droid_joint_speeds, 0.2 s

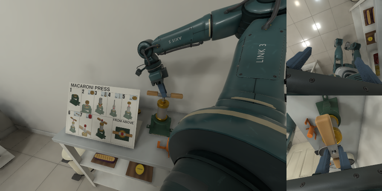R joints -7 135 5 112 -55 95 167, 302 -414 257, -35 -23 -91, 54 -84 0, 22. L joints -9 133 46 102 -39 104 -138, 323 263 416, 0 0 -100, 0 -100 0, 110. Torso joints 360. Base. Head -45 32. Camera 93 -63 490, 60 -60 -53, -71 -71 0

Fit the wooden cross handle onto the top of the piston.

[-0.05, -0.02, -0.01, 0.02, -0.03, -0.07, 0.02, 1.00, -0.01, 0.01, 0.00, -0.01, 0.00, 0.00, 0.00, 0.00, -0.001, 0.000, 0.000, 0.00, 0.00, 0.00]
